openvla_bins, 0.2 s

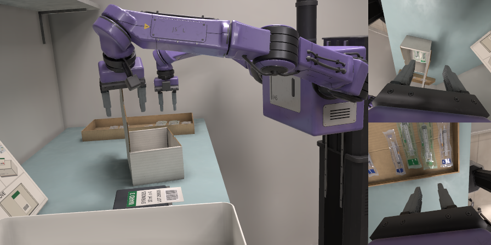R -65 -62 1512, 6 95 30, 100 -6 1, 41. L -141 -37 893, -2 74 68, -97 15 -19, 70. Base. Camera 391, -7 -97 -22

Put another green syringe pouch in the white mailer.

130 122 166 129 132 128 134 128 128 128 128 128 128 190 128 128 128
